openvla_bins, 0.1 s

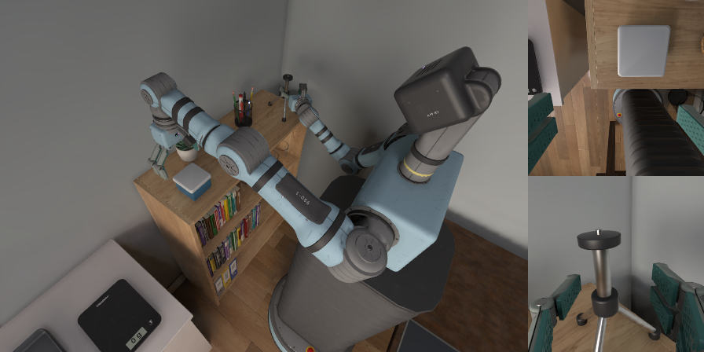R 123 -384 1168, -22 -69 69, 97 -10 20, 75. L -240 -41 755, -5 64 77, 60 -60 53, 120. Camera 1834, 5 -63 -77

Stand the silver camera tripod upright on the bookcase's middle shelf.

124 122 131 128 131 128 159 128 128 128 128 128 128 255
